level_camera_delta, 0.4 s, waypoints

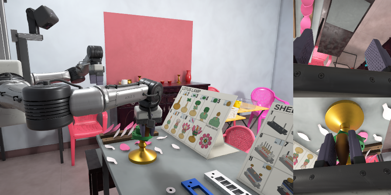R 0 256 689, -6 97 22, -96 0 -26, 24. L -295 101 1093, 0 100 0, -57 0 82, 94. Base. Camera 1178, 0 17 98, 100 0 0

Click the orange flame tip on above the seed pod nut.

R484449555500497500477 L500500500 B500500500
